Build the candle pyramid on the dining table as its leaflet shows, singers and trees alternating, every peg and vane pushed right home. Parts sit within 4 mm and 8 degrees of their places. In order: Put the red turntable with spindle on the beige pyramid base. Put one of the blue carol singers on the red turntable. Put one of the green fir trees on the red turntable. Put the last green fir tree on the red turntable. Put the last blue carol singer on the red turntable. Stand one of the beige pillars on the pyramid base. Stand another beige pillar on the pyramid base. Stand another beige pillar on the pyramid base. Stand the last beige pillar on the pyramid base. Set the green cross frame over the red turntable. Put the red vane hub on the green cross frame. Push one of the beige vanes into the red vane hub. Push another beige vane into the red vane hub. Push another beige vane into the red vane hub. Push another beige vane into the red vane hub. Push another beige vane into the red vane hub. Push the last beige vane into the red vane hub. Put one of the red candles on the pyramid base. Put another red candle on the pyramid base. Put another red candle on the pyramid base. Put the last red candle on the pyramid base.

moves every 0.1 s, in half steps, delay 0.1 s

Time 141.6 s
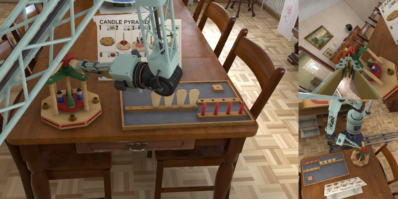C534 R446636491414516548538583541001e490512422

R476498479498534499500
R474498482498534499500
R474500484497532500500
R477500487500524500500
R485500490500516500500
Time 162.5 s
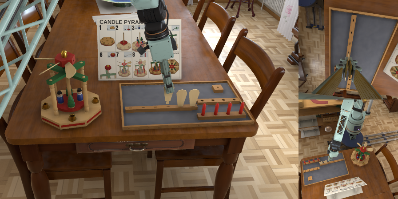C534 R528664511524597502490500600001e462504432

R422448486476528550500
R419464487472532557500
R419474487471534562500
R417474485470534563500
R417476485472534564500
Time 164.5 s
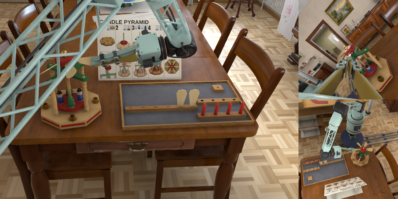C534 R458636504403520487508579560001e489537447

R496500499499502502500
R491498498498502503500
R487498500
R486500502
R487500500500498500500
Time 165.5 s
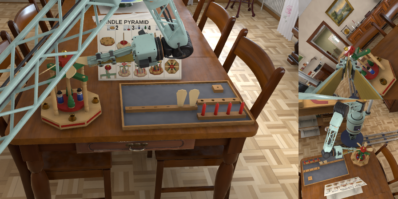C534 R455636504402518487507580560001e487537448

hold
R499502502
R494502501
R492502501
R490500500
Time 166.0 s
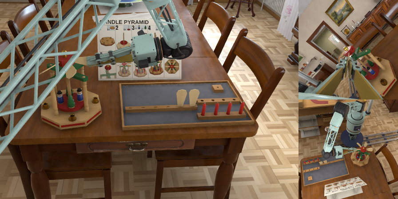C534 R454636504402518487507580560001e487537448

R492500501
R493500499500502500500
R495500493500508500500
R496500486500516500500
R494498475500528500500
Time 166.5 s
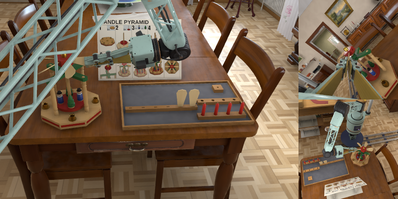C534 R452636504402517491509580559001e487535448

R494500469500538497500
R490498464500542497500
R489498466498540496500
R485498468498538496500
R482500471498538496500
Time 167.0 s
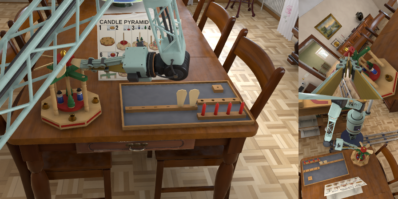C534 R449636495406517529530580552001e490519429

R480500471500538497500
R477500471500538497500
R476498473498538499500
R473498476497538498500
R472500478498538499500
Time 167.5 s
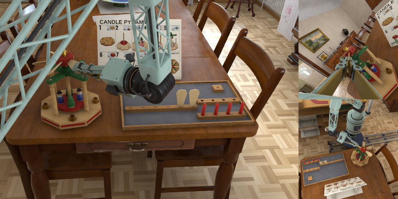C534 R443636489421517559546580539001e489509418

R472500480498536499500
R476500486497528500500
R482500491497518500500
R491502495500508500500
hold
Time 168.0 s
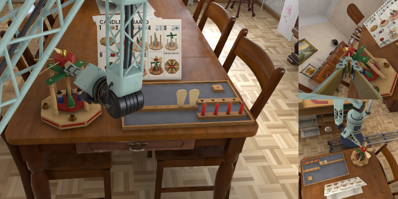C534 R437636484440518578555580524001e484503414

hold
hold
hold
R500498500498500499522
hold
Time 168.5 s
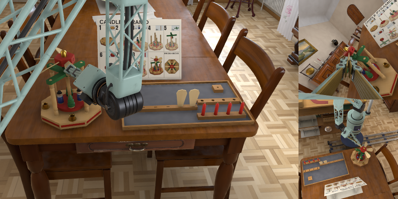C534 R438636484440517578555580525001e484504415

R499500502
hold
hold
hold
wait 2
R510496487
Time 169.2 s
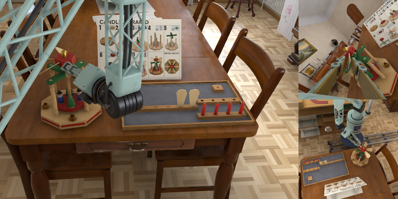C534 R437636484440518578555580524028e484503414

R520494475
R531490458
R537490453
R550490453501496498500
R563494466501492493500
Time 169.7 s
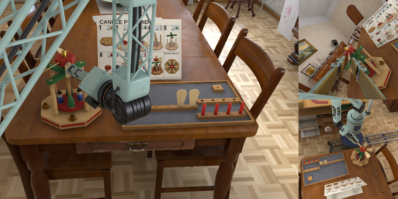C534 R445634476440518578555580524028e488501407

R584502487499478479500
R602506504497466465497
R602510520495458455500
R591510524496458451500
R580510531495458448500
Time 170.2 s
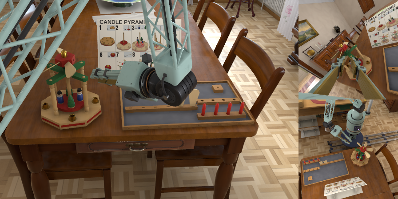C534 R469636476428538558566562542025e489497397

R579512535497458446500
R575512537498458448500
R574512538498460448500
R573512540498460448500
R573514543497458446500
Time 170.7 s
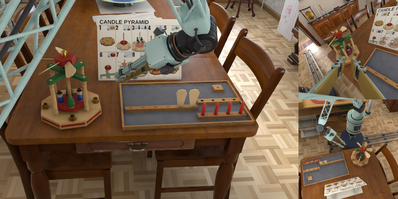C534 R489638485435570530565533568025e482496405

R573516543497458446500
R573516543498458448500
R572516542499458446500
R572518544499458446500
R570518543498458445500
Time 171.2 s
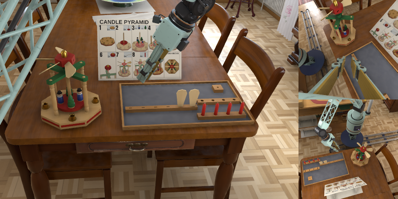C534 R506642494459591510546511588025e476498413

R572522544498456445500
R570522543498456445500
R572524542498456445500
R578532544499456443500
R581540546499458446500
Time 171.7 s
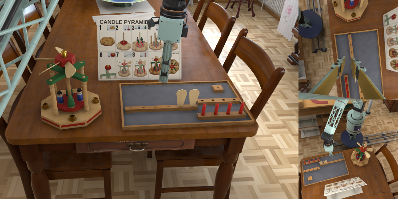C534 R525648504499600500510500599025e468500423

R573550543501468457500
R561552533502478468500
R539546518501488480500
R520532511502494488500
R508516503
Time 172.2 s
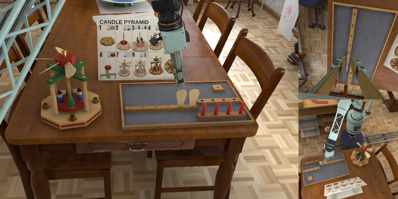C534 R540660512524597502489501599025e468506432

hold
hold
hold
R500510500501498498500
R503522500503496500500
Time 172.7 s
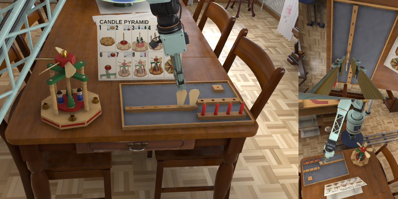C534 R541662513526597504488500599025e468507433

R508536499
R513544500500498500500
R512544502
R510540503
R506528502
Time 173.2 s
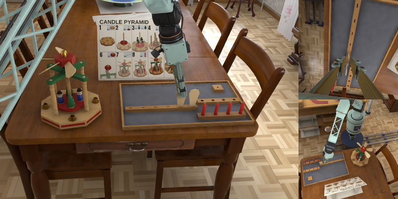C534 R543672513526597504486500599025e471511435

R504518501
R501508498
hold
hold
R500500500500500500475
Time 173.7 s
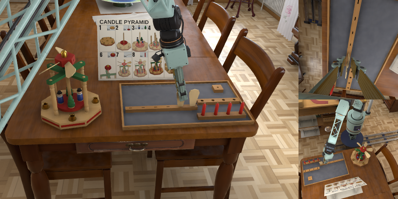C534 R544675513526596504486499599025e473514437

hold
hold
hold
hold
hold
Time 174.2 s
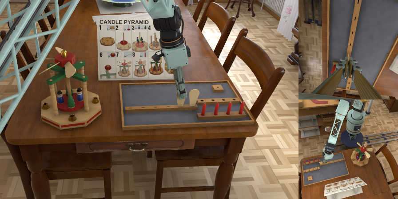C534 R544675513526597504486499599001e473514437

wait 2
R500486500
R500470500
R497452500
R490444500498502503500
R464436494493508512500
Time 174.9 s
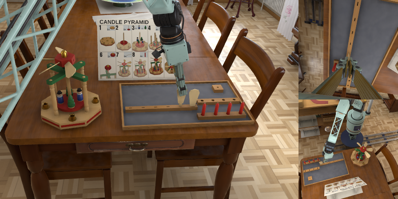C534 R544670513526596505486499599001e471511435

R437436489489516524500
R420446485480524538500
R412460482474528549500
R410474482471532556500
R410476482471534559500
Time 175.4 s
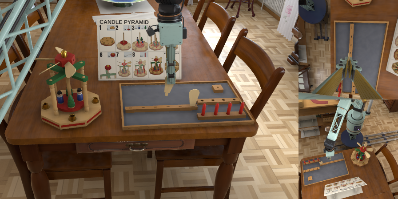C534 R528655510505599491501509600001e469508433

R410480482471534559500
R410482482471532559500
R408482483471532559500
R410482485473534560500
R409482486473534560500
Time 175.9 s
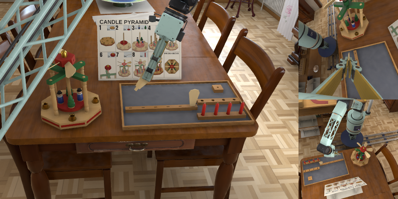C534 R505649505458587474519536591001e479522441

R409480489473534560500
R411478493474534559500
R411474496474536559500
R408470501472536557500
R407466505474534556500
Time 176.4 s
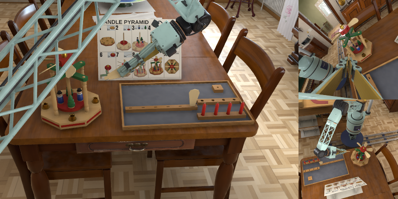C534 R479642502415548477519568571001e491536445

R413468510481526543500
R422472512488518531500
R441482510492510517500
R462492506
R483498502
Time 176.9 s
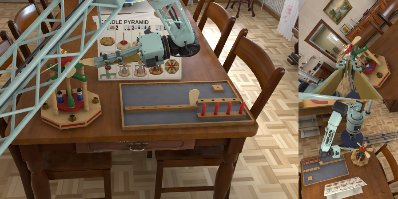C534 R460636504403521488510580559001e490537446

R493500502
hold
hold
R497498500500500503500
R493498499
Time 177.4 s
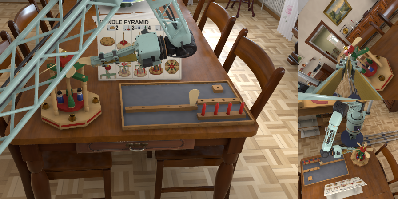C534 R458635504403520488509581558001e489536447

R489500501
R487500500
R489500501
R492500501
R494500501
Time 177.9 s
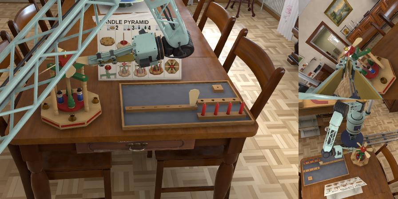C534 R455635504403519488509581558001e487536447

hold
hold
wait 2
R497502500499500502500
R494504501499502504500
R492504501
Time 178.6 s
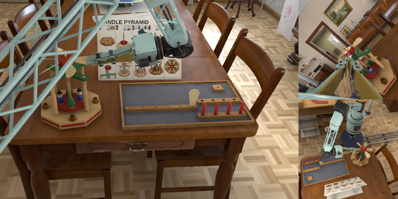C534 R454636504402519488508581558001e487536448

R492502501
R492500501
R493500499
R495500493498508499500
R497500488500516500500
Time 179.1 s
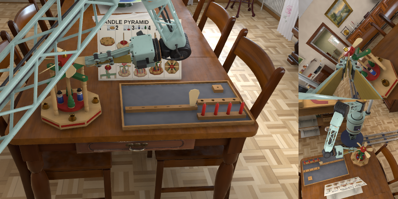C534 R452636504402517489508581558001e487535447

R496500476500528500500
R494500469500536500500
R490498464500540497500
R489500466499542494500
R485500468498540496500
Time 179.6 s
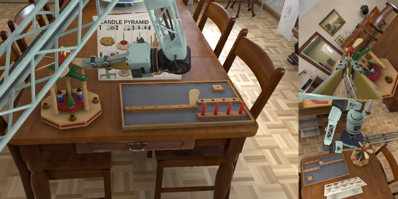C534 R450636498403515518523582553001e490522432

R482500468498538496500
R480498471498536499500
R477498471498536499500
R476500476498538499500
R473500476497538498500
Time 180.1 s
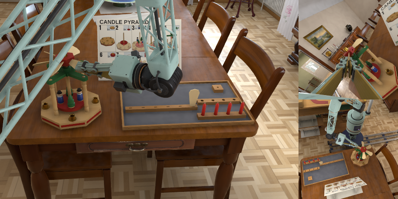C534 R445636490416516552541582541001e489510419

R472500478497538498500
R472498480498536499500
R477500484498528499500
R483500489498518499500
R491500495500508500500
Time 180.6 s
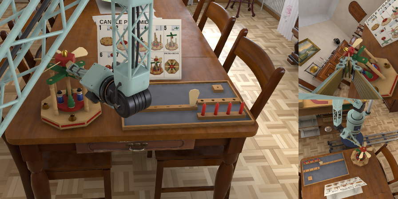C534 R439636485438517577553581524001e485504414

hold
hold
hold
hold
R500500500500500500522
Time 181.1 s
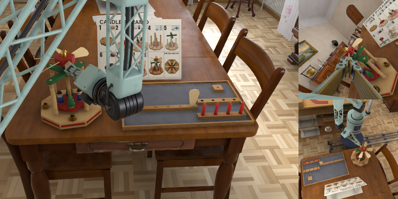C534 R438636484440517578553581523001e485504415

hold
hold
hold
hold
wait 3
R509498489
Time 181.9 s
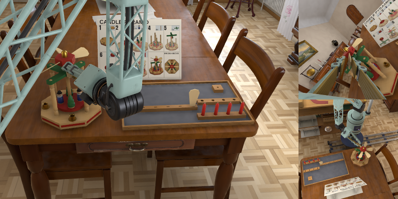C534 R438636484440517578553581524028e485504415

R520494475
R532490456
R539490451
R550492456498496499500
R565496467498492493500
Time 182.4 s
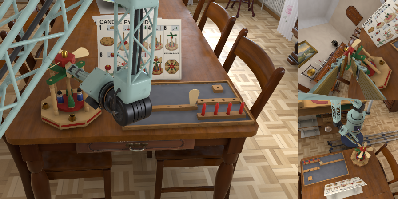C534 R447634475440517578554581523028e491502404

R591502485498480480500
R611506501499468466497
R612510517496458456500
R601510524496456451500
R592510532497458446500
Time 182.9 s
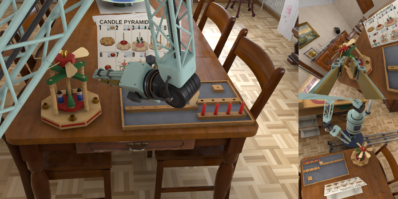C534 R472636475427537558565564541025e491498397

R588510534499460446500
R587512538499460446500
R586512540498458448500
R586512543497458446500
R585514544499458446500
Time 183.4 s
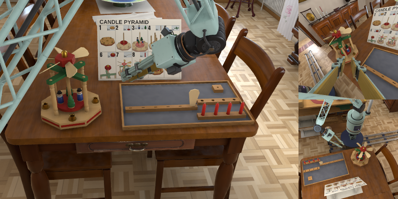C534 R495638485433569529565535568025e486499405

R585514544499458446500
R585514544499458446500
R584516546498458445500
R582516545499456443500
R582520547499456443500
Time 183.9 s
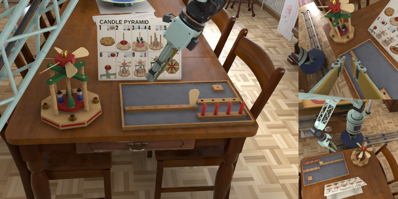C534 R516642496462592507543510590025e480502416

R584522546499456443500
R582524545499456443500
R582526545499454443500
R588534547499456443500
R594544549499458446500
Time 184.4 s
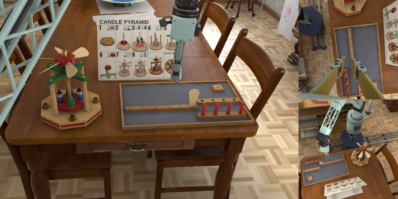C534 R538649507504600500506500600025e473505426

R583552543501468457500
R568556533502478468500
R545548520
R523534510502496488500
R508516503
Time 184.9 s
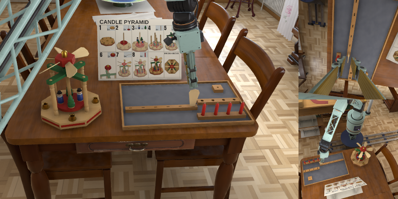C534 R553660514523597502489501599025e475512433

hold
R500500500502500497500
hold
hold
R502508501
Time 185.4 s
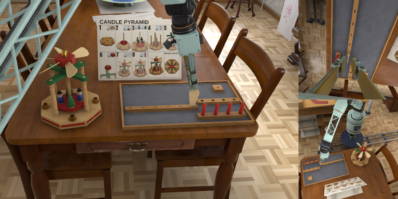C534 R554662514526597503489500599025e475512433

R504520501
R509536502
R512544502
R512546502
R510540500
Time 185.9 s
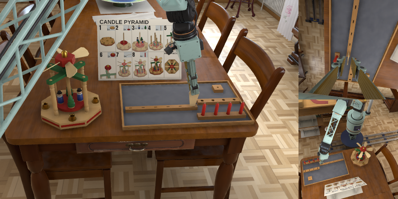C534 R556671515526597503489500599025e479517437

R507528501
R506520499
hold
hold
hold
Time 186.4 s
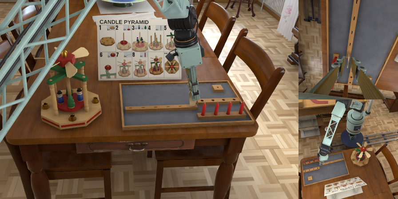C534 R557675515526597503489500599025e480520438

R500500500500500500475
hold
hold
hold
hold
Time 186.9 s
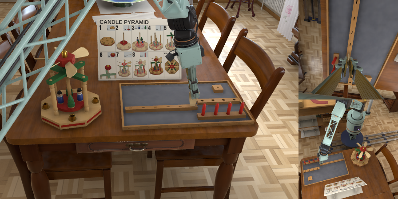C534 R557675515526597503489500599002e480519438

hold
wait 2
R500484500
R499468502
R494450501
R486444499499504504500
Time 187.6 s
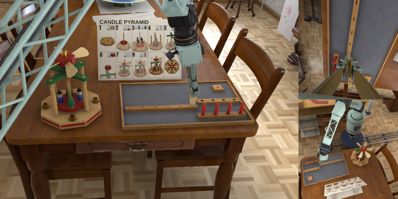C534 R557670515526596503488500599001e479517436

R455438492496512512500
R423438487490522523500
R401452483483534535500
R397468482478542544500
R397482482475544551500
